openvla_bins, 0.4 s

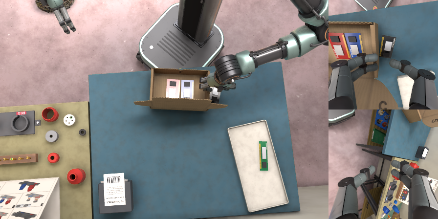R -349 -306 1187, 25 67 70, 33 62 -71, 36, tips 0 -27 146, 12 26 146, -12 25 146. L 193 -82 1236, -2 19 98, 100 9 0, 22, tips 0 21 130, 12 -18 130, -12 -18 130. Base. Camera 2161, 0 -15 -99

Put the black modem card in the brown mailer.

128 128 128 128 128 128 73 128 128 128 128 128 128 128 128 128 163 132 146 133 133 141 61 128 128 127 128 128 128 128 128 128 128 128 128
